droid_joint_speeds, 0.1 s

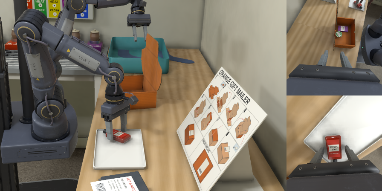R joints -4 -7 -26 121 -28 56 39, 299 -377 27, 5 -5 -100, -74 -68 0, 70. L joints -17 26 -27 59 25 99 -93, 510 188 237, 0 -56 -83, -100 -2 1, 40. Torso joints 342. Base. Camera 83 -1623 677, 22 90 -37, 97 -23 3

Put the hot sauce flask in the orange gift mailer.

[0.00, 0.00, 0.00, 0.00, 0.00, 0.01, 0.00, 0.59, 0.00, 0.00, 0.00, 0.00, 0.00, 0.00, 0.00, 0.64, 0.000, 0.000, 0.000, 0.00]
